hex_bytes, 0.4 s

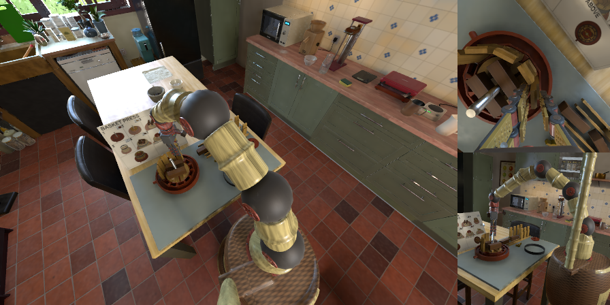R -293 747 521, 0 100 0, 10 0 99, 19. Base. Camera 911, 0 82 57, 100 0 0

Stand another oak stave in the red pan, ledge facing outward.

77A8A16548007F978DDB7800800800
